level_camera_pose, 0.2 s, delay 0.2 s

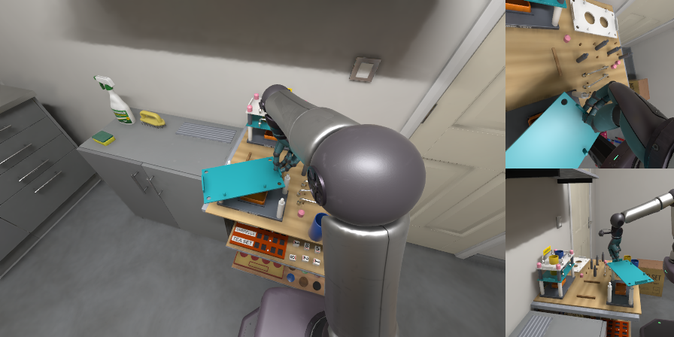R 89 496 446, -31 91 -28, 87 39 29, 1, tips 16 37 124, 23 55 125, 3 53 124, -10 44 56, -21 38 54. Base. Camera 1517, 0 75 66, 100 0 0
R522624361469591472587539529001t500500500i500500500m500500500r500500500l500500500 B500500500

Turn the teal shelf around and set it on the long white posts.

R527624356459590485591540495000t502528488i498487494m501489494l501500500
